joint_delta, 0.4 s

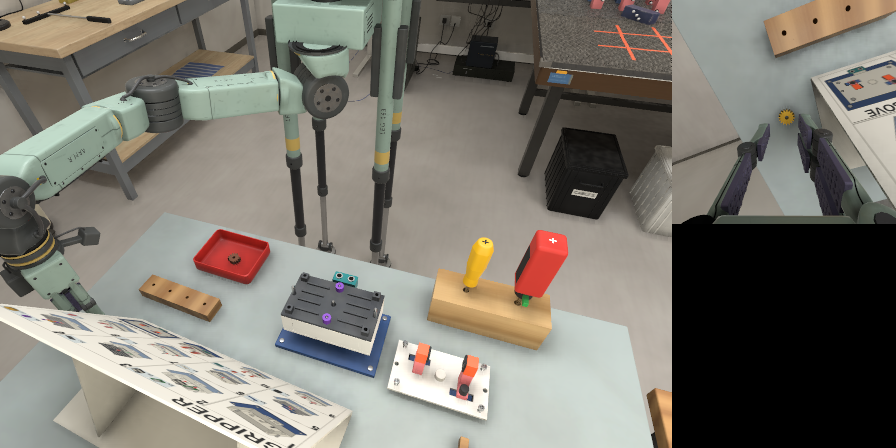R joints 53 97 -86 62 -86 97 -146, 827 -240 70, 0 0 -100, 42 91 0, 36. Torso joints 603. Base. Camera 1063 290 631, -69 -21 -70, -28 96 -2

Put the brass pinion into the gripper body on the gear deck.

R503495497508496494510500 B500500500
